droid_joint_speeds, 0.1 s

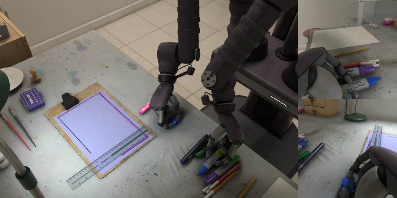R joints 5 31 10 131 -21 -18 23, 543 -75 740, -5 53 -85, 100 9 0, 7, tips 16 26 122, 16 57 123, 7 38 65, -9 37 58, -23 36 52. L joints -55 50 -37 111 119 -46 -1, 557 107 756, 56 3 -82, 4 -100 -1, 7, tips 16 -26 140, 15 -57 141, 7 -38 65, -10 -37 58, -23 -36 52. Torso joints 393. Camera 1009 310 1523, -45 -50 -74, -75 66 0

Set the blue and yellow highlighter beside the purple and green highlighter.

[0.00, 0.00, 0.00, 0.00, 0.00, 0.00, 0.00, 0.91, 0.000, -0.030, -0.001, 0.001, 0.017, 0.002, 0.000, 0.000, 0.000, 0.000, 0.000, 0.000, 0.000, 0.000, 0.000, 0.00, 0.00, 0.00, 0.00, 0.00, 0.00, 0.00, 0.91, 0.000, 0.023, 0.000, -0.001, -0.024, 0.000, 0.000, 0.000, 0.000, 0.000, 0.000, 0.000, 0.000, 0.000, 0.000, 0.000]
